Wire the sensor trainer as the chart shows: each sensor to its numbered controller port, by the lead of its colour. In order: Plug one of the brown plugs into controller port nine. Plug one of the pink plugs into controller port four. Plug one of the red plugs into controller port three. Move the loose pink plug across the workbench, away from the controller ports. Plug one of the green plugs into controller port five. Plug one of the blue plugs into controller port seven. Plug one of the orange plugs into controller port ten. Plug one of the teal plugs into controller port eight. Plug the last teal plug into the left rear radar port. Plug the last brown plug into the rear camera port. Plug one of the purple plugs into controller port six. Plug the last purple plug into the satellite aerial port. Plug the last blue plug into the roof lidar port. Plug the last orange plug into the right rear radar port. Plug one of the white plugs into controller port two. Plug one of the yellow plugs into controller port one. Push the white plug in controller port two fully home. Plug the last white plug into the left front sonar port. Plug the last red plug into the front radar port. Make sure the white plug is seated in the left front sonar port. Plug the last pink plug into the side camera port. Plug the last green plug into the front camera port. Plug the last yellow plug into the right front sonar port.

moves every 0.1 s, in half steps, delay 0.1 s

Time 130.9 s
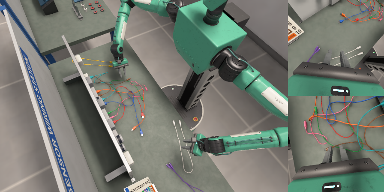C561 R468793454525586456412500452025e474702557 L563764315447582521537500593028e676681312

R522508503503430503500e471508453
R509502501503430503500e470508449
R504500501501430504500e471510446
R503498501501430504500
R501498502501430504500
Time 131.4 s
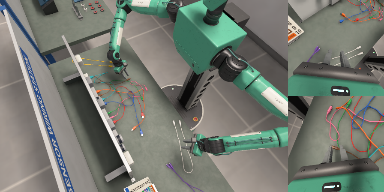C561 R472795455545588485468500405025e466704543 L563764315447582521537500593028e676681312

R501500502502430506500
R501500502500430506500
R501498502499430504500e477494444
R501498502499432504500
R500498500499440504500
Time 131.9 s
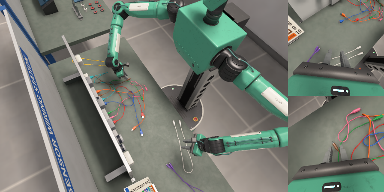C561 R472795455541590514534500406025e461704529 L563764315447582521537500593028e677681313

R503500501499450503500
R501498502499464503500
R501498502501478502500
R501498502500490500500
hold
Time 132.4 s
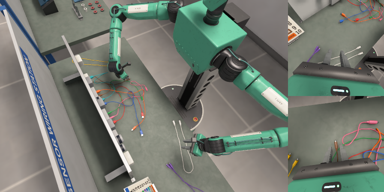C561 R472794455534591526560500420025e459704524 L563764315447582521537500593028e677681313

hold
hold
hold
R504512505500504500496
R506524506500508500493
R507534508500508500500
